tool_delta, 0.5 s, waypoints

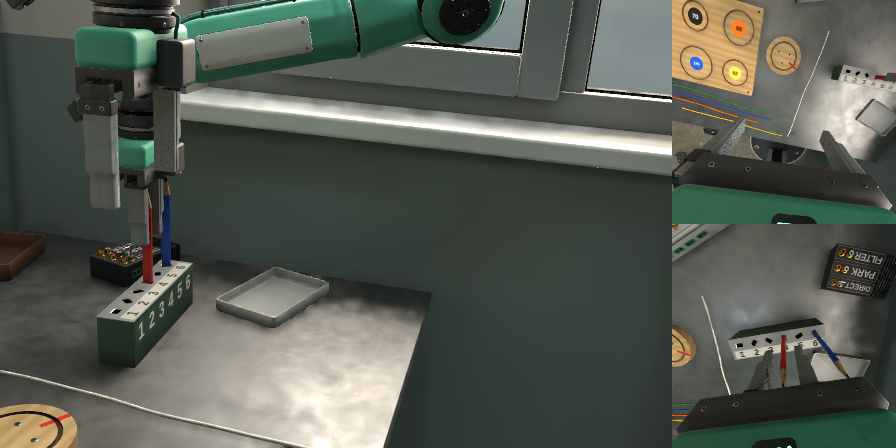R -217 326 892, 1 100 0, 17 0 98, 31. L -155 174 613, 0 100 0, 18 0 98, 110. Camera 457, 2 32 95, 100 -6 0

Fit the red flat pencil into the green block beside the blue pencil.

R499500429500500501525 L500500500500500500500
